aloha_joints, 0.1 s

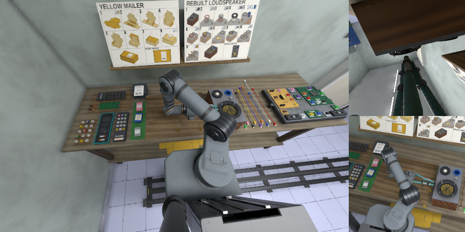R joints 19 -60 69 116 -78 100 -57, 423 -147 990, -3 -100 -7, 87 1 -49, 14. Torso joints 795. Base. Camera 9 163 1614, 52 -5 -85, -10 -100 0
[0.324, -1.051, 1.197, 2.024, -1.359, 1.745, -0.990, 0.11, 0.795, 0.000, 0.000, 0.000]

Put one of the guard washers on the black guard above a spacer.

[0.406, -1.153, 1.057, 2.034, -1.313, 1.716, -0.952, 0.21, 0.797, 0.000, 0.000, 0.000]
